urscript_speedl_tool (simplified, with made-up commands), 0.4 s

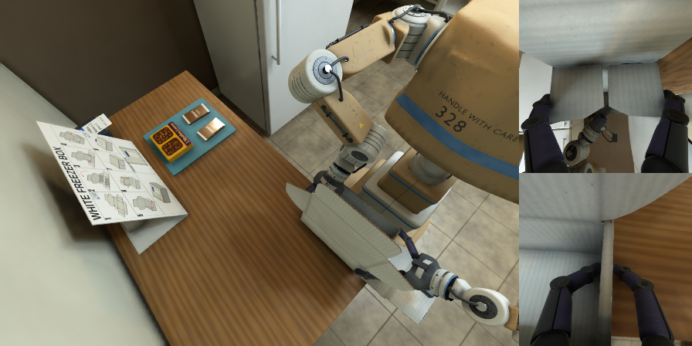R 98 731 232, -49 75 -44, -69 -2 72, 6, tips 0 -13 145, 0 10 147. L 272 703 108, -55 61 57, -74 -4 -67, 126, tips 0 87 138, 0 -84 140. Base. Camera 1574, -7 89 45, 100 8 0

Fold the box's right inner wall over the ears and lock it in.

right: speedl(in_tool([0.000, 0.000, 0.000, 0.00, 0.00, 0.00]), a=5)
right: rq_move(237)
right: set_thumb([0.000, 0.000, 0.000])
right: set_index([0.000, 0.008, 0.000])
left: speedl(in_tool([0.000, 0.000, 0.000, 0.00, 0.00, 0.00]), a=5)
left: rq_move(0)
left: set_thumb([0.000, 0.000, 0.000])
left: set_index([0.000, 0.000, 0.000])
set_base([0.000, 0.000, 0.000])
